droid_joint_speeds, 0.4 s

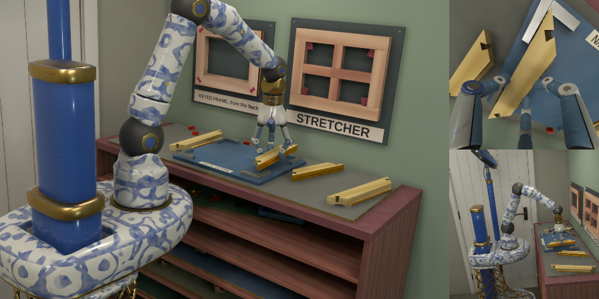R joints 20 15 2 110 -1 50 -108, 465 -132 69, 7 -2 -100, 0 100 -2, 37, tips 0 -33 146, 18 15 144, -18 15 144. Torso joints 504. Base. Camera -775 -881 519, 77 57 -30, 61 -79 6

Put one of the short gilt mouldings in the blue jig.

[-0.06, 0.03, -0.01, 0.07, -0.10, -0.11, 0.11, 0.84, 0.000, 0.000, 0.000, 0.000, 0.000, 0.000, 0.000, 0.000, 0.000, 0.000, 0.000, 0.000, 0.000]
